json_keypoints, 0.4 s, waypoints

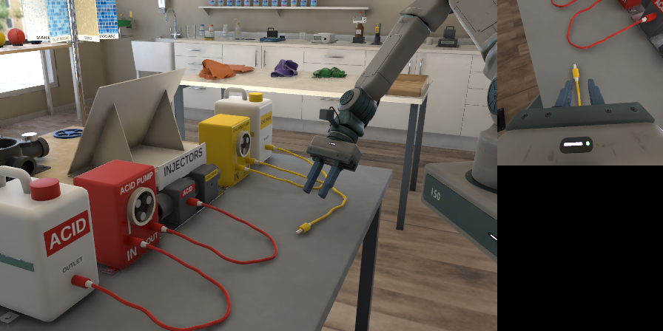R 376 -203 78, 53 43 -73, 64 -77 1, 30. Base. Camera 662 727 472, -14 -93 -33, -99 14 0
{"arm": {"points": [311.5, -254.7, 165.1, 359.7, -183.2, 77.9, 391.6, -221.9, 78.3]}, "base": [0.0, 0.0, 0.000]}

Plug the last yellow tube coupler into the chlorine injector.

{"arm": {"points": [320.2, -241.8, 147.1, 360.8, -168.8, 57.4, 395.4, -205.2, 57.5]}, "base": [-0.1, 0.0, 0.000]}
